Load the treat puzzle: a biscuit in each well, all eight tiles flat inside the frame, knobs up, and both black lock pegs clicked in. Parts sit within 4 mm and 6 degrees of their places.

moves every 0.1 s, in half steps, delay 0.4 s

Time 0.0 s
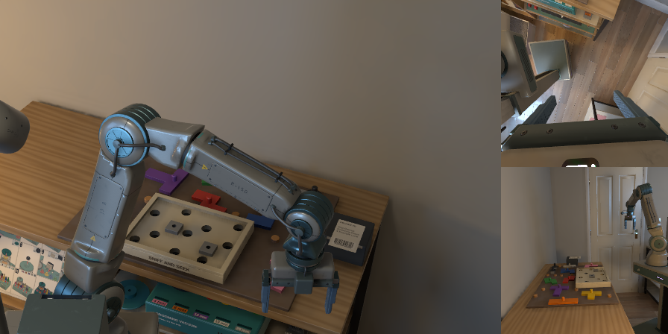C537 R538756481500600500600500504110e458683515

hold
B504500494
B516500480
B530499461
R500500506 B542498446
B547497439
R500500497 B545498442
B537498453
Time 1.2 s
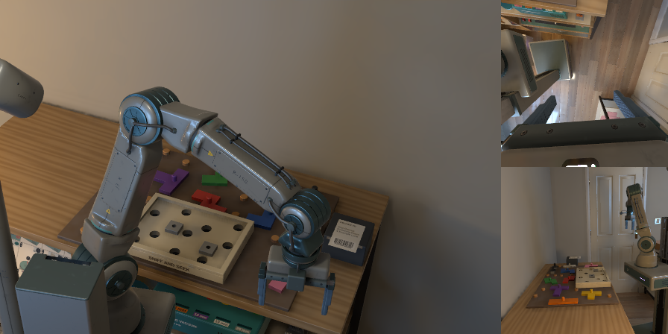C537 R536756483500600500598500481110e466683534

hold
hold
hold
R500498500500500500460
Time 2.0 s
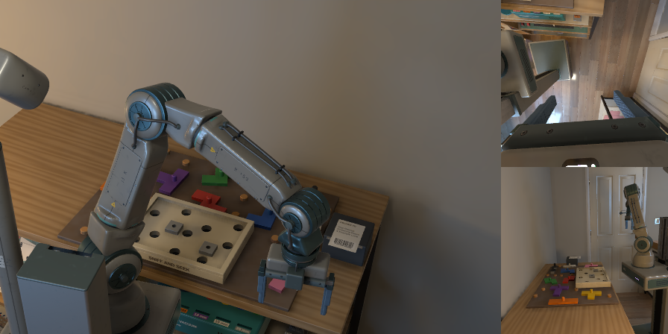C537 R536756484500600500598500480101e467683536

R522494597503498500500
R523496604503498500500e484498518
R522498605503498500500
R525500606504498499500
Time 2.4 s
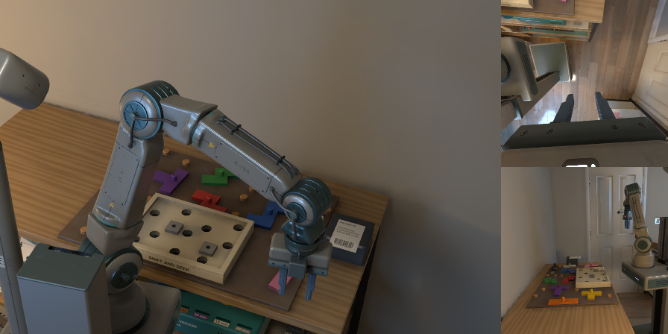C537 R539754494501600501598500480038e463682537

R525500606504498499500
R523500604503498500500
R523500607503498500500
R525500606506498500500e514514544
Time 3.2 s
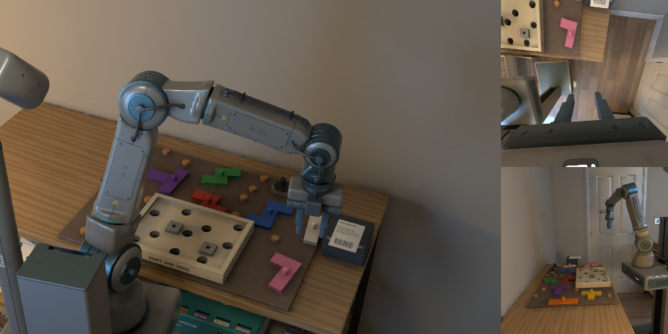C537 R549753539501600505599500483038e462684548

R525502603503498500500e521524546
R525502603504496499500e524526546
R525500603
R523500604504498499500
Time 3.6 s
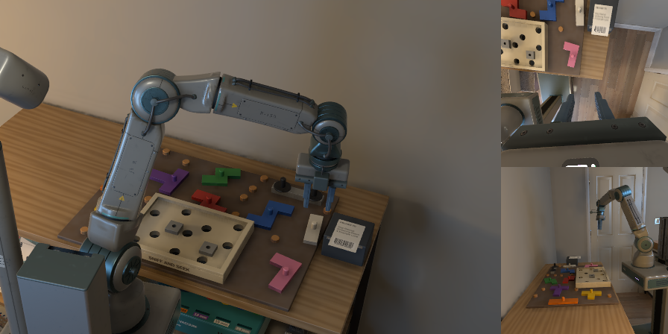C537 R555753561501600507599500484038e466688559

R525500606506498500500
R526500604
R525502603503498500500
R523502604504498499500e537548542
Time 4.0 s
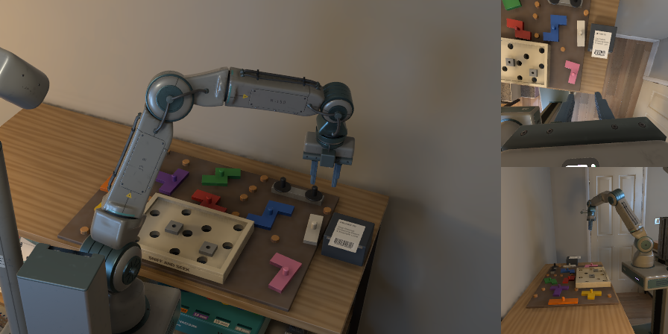C537 R560753584502600509599500486038e472694569

R525500603504498499500e543554540
R526502604504498499500e551558534
R526516601506498500500e554564529
R524532596506498500500
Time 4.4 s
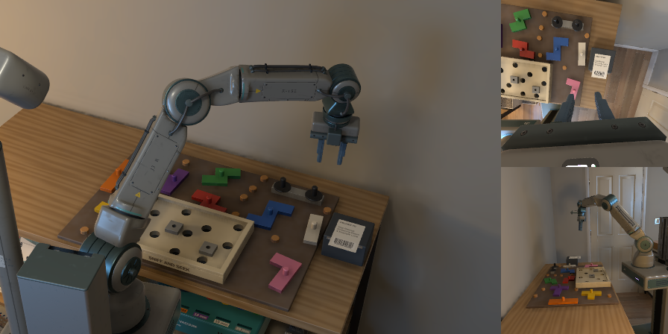C537 R565753606501599512599500488038e480703578

R520552586
R519568576503498500500
R516582564504498499500
R514590556
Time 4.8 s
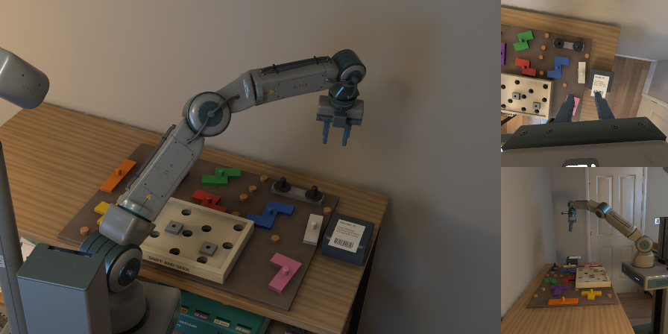C537 R571757628501599514599500489038e492717584

R508594547
R510598540
R509602533503500500500
R506604527
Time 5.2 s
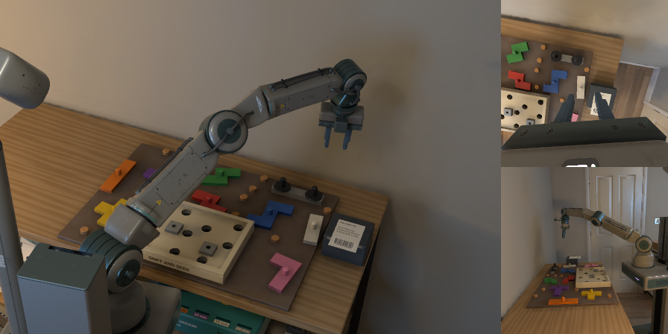C537 R574773643501599516600500490038e499731589

R504604521
R504604519e501550521
R504602513e499550520
R503600509
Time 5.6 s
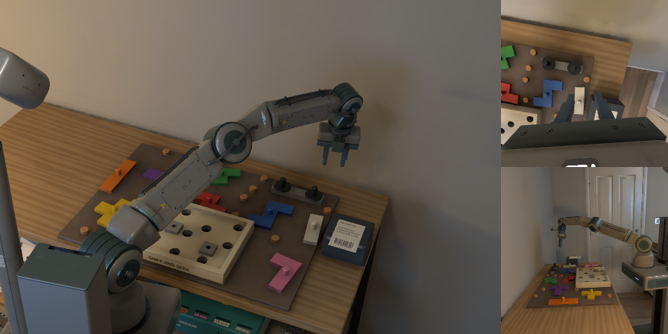C537 R576795650501599517600501491038e501741593

R501584504
R500568503
R500546503
R500528500
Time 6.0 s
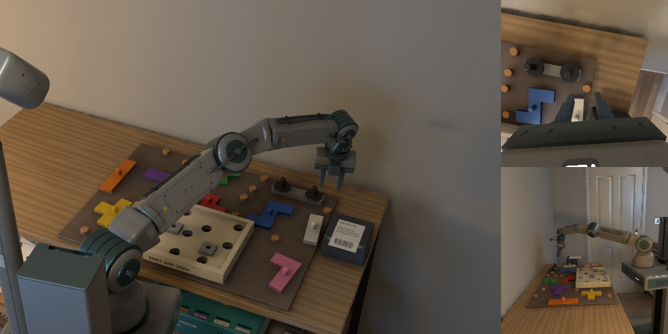C537 R577818653501599517600500491038e502752597

R501512499
R500502500
hold
hold
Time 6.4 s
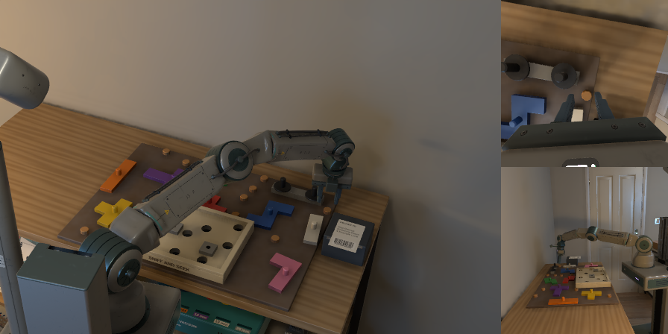C537 R577829654501599517600500491038e502757598

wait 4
R499500501
hold
hold
hold
R503508500
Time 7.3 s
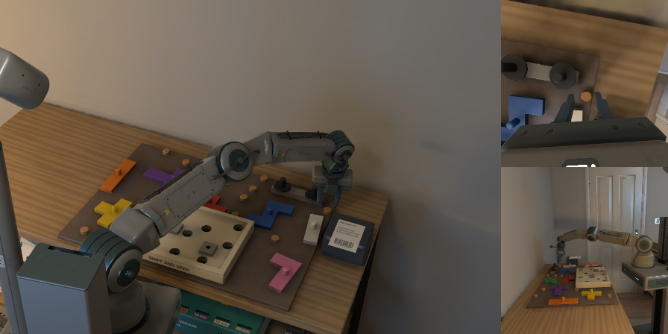C537 R577829654501599517600500491038e502757598

R504518502
R504522502
R503522500
R501516499
R501512499
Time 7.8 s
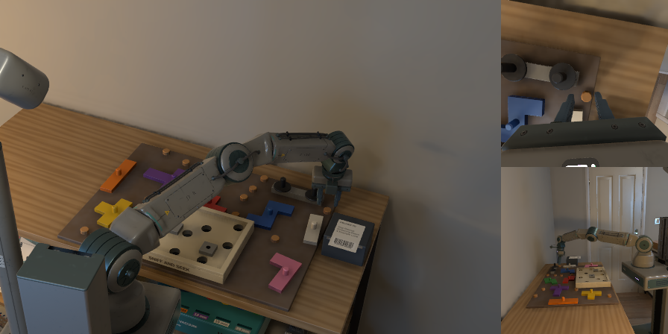C537 R577831654501599517600500491038e503759598

R500506500
hold
hold
R500500500500500500481
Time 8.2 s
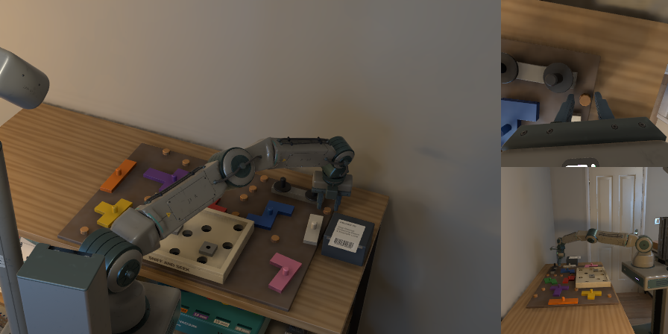C537 R578834654501599517600500491038e504761598

hold
hold
hold
R499496499500500500496
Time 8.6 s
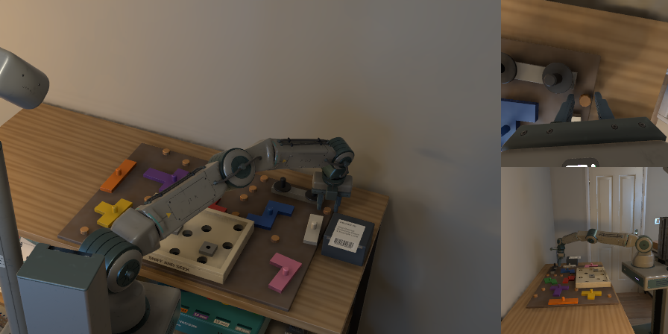C537 R578835654501599517600500491022e504762597

R499486499
R494474497500498500500
R479458487500492500500
R458446473500486500500e444412519
R436448461500482500500
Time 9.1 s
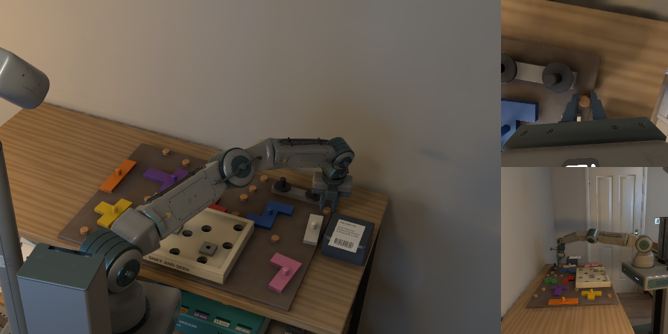C537 R578834654501598517600500491022e503761598

R424460451499478499500
R418474445497474500500
R416482442497474500500
R416490442499474501500
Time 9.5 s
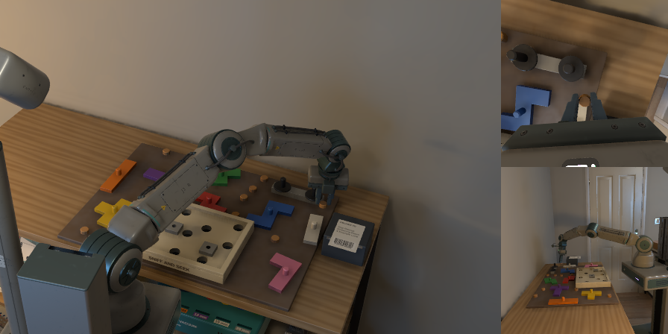C537 R570824649500598518600500500022e493744601

R414494440499474501500
R414496440499474501500e451436477
R416498442499474501500e453442476
R416500442497474500500
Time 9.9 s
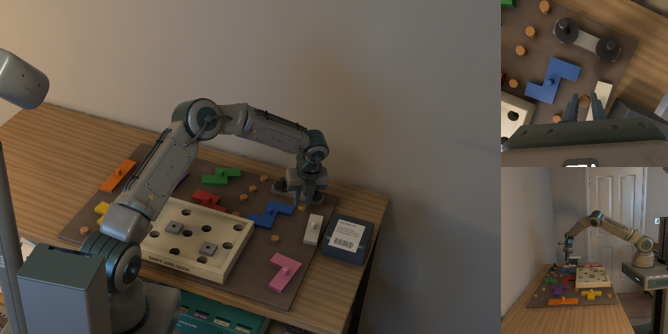C537 R552820637497598518598500518022e480724598

R416500442497472500500
R416502442499474501500
R416504442500474500500
R418508445500474500500
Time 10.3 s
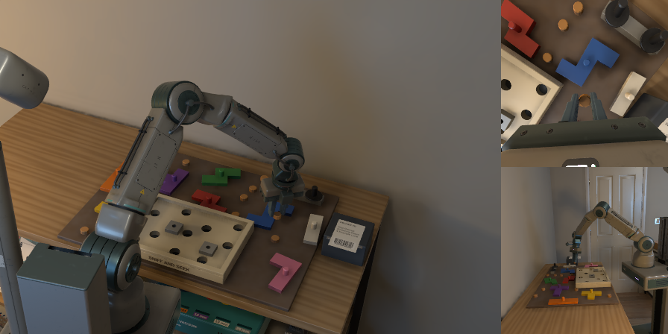C537 R533820624494598516593500537022e470710592

R422510449499476501500e473470468
R436514455499480501500e480480478
R452516466499484501500
R471516481
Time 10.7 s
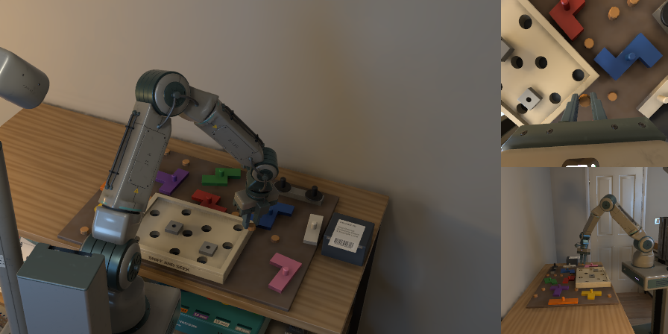C537 R515821612491598515584500554022e463700583

R486516491500496500500
hold
hold
R500500500
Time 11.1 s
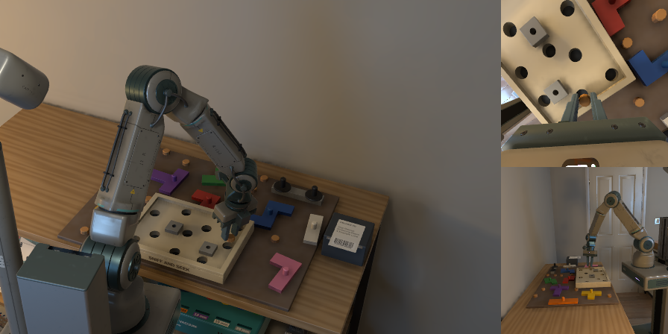C537 R504824605489599513577500564022e460697579

hold
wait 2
R501504501
R501508504
R501514504
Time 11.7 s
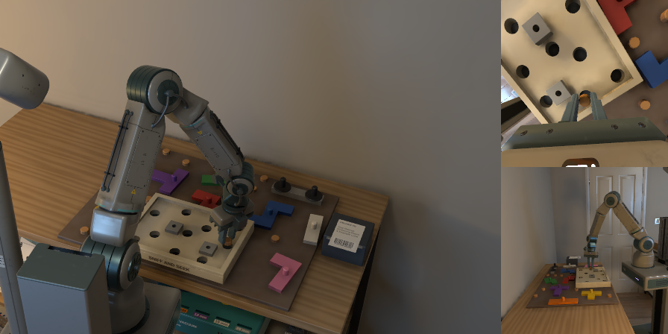C537 R504825604489599513577500564022e461697580

R500516500
R500514500
R500510500
R500506500
hold
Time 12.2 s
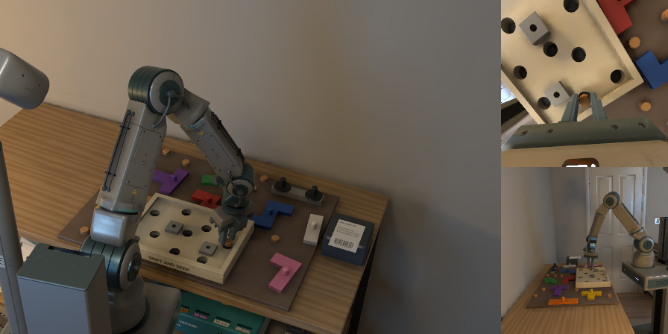C537 R504827605489599513577500564022e462698581

hold
R500500500500500500510
R500500500500500500505
hold
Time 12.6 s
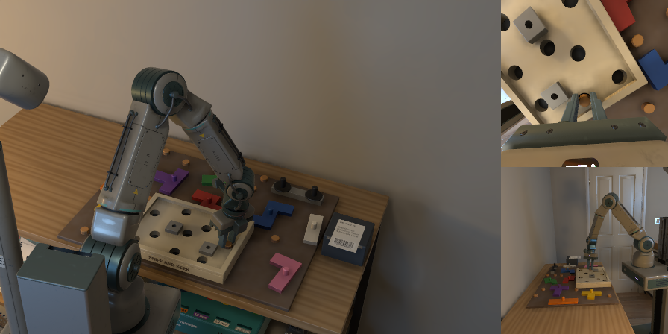C537 R504829605489599513577500564022e463699582

hold
R500498500
R500486500
R506474503499504499500
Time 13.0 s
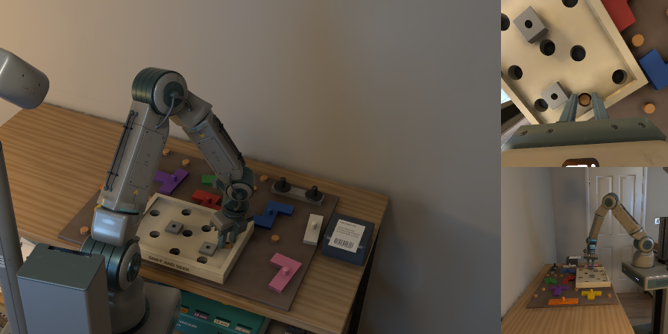C537 R504829605489599513577500564027e463699582

R529468514497520497500
R559466525493540496500
R585476535489556494500
R596488541488564493500e496552566
R596502541486564494500e507570575
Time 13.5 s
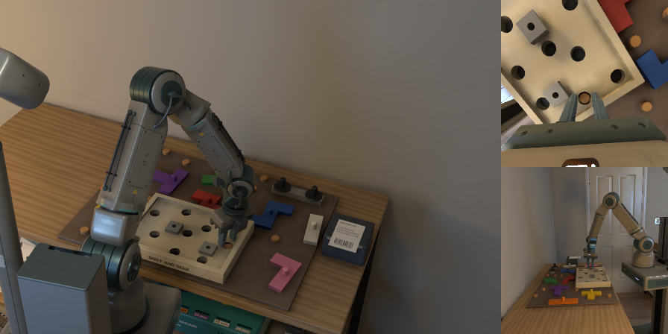C537 R505826606490599513579500562027e461698581

R589514540487560495500e519576570
R574524529490550498500e526572555
R552528520494536500500e526560539
R529526511497520500500
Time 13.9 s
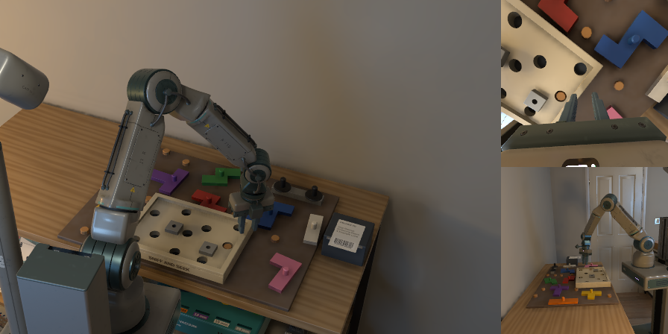C537 R523821613498600507597500525027e460708593

R511520503499508499500
R503512500
hold
hold
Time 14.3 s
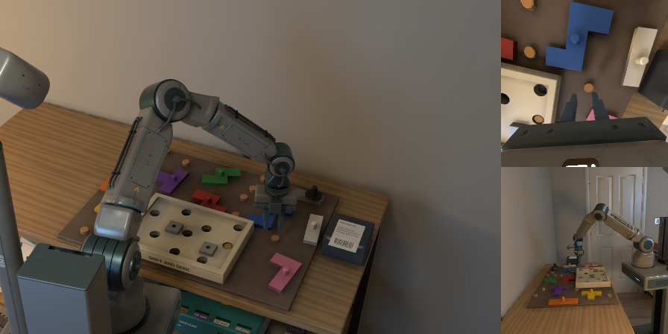C537 R537826619500600500600500492027e465721602

hold
hold
R500510500500500500511
R500522500
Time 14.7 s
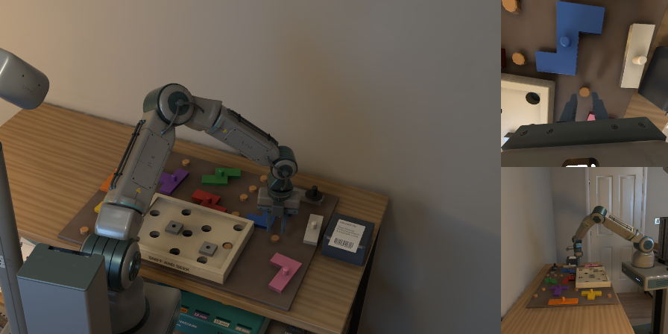C537 R538828619501600500600499490027e466722603

R501528499
R501526499
R500520500
R500514500
hold
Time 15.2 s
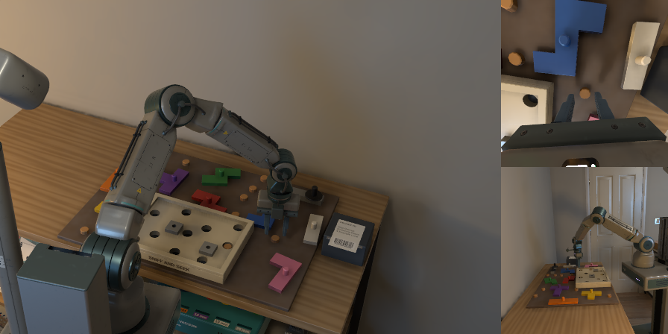C537 R538832619501600500600499490038e467723604

R500502500
R500500500
hold
R500500500500500500481
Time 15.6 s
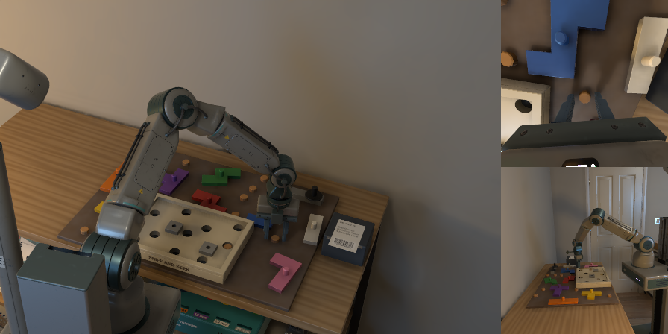C537 R538835619501600500600499490038e468725604

hold
R500500500
hold
R500498500
R500486500500500500496
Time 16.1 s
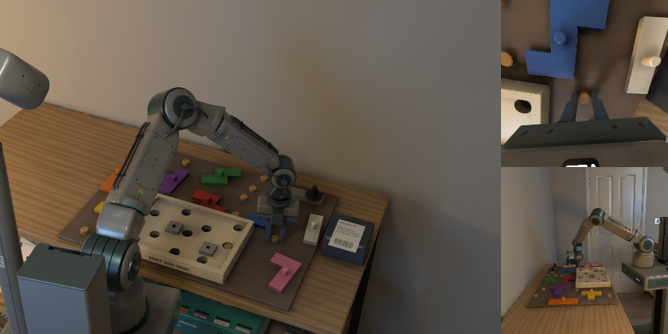C537 R538835619501600500600499490022e468725604

R496470496
R478450485500506500500
R457438474500512500500e450448478
R436440461500520500500e434442474
R422454452499524501500e432440468
